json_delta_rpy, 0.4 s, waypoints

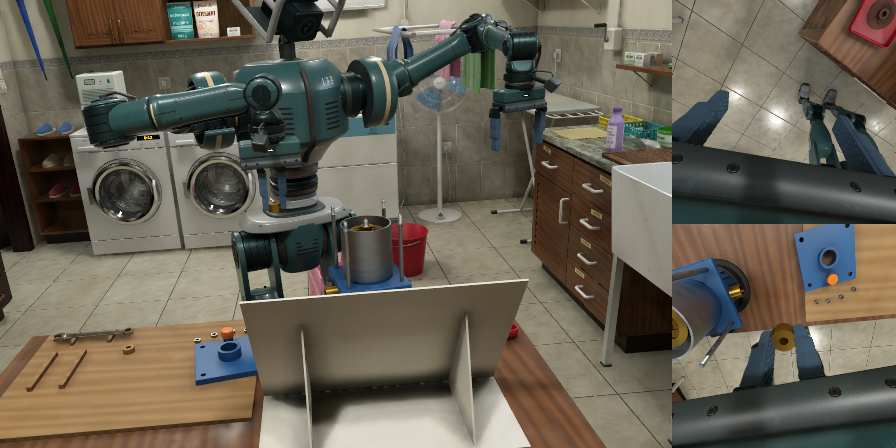R 413 -188 1134, 0 0 -100, -23 -97 0, 21. L 395 406 1168, 0 0 -100, 0 -100 0, 110. Base. Camera 1474 -508 1463, -87 37 -33, 41 91 -6

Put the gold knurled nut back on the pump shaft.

{"right": {"position": {"x": 35.5, "y": 90.2, "z": 5.3}, "rotation": {"roll": 0.2, "pitch": -0.2, "yaw": 25.8}, "grip": 0.00}, "left": {"position": {"x": -0.1, "y": -0.2, "z": 0.3}, "rotation": {"roll": -0.1, "pitch": 0.0, "yaw": 0.0}}, "base": {"forward": 0.2, "left": 0.1, "turn_left": 0.0}}
